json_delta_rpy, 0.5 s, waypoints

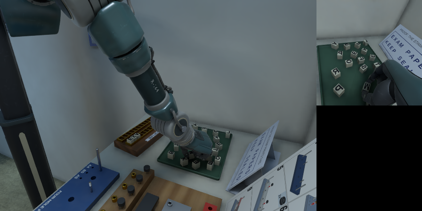R 343 -467 23, 10 32 -94, 95 -31 0, 6, tips 15 32 124, 16 62 125, 7 44 63, -10 41 57, -22 41 52. Base. Camera -39 -849 439, 51 76 -41, 82 -57 -2

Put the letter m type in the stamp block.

{"arm": {"position": {"x": -1.2, "y": 0.3, "z": 14.1}, "rotation": {"roll": 0.0, "pitch": 0.1, "yaw": 0.0}, "grip": 0.00, "thumb": {"thumb_x": 0.8, "thumb_y": 10.8, "thumb_z": -2.6}, "index": {"index_x": 1.3, "index_y": -10.5, "index_z": -3.7}, "middle": {"middle_x": 0.0, "middle_y": 0.8, "middle_z": -0.7}, "ring": {"ring_x": 0.0, "ring_y": 1.5, "ring_z": -1.4}, "little": {"little_x": 0.1, "little_y": 0.6, "little_z": -1.2}}, "base": {"forward": 0.0, "left": 0.1, "turn_left": 0.0}}
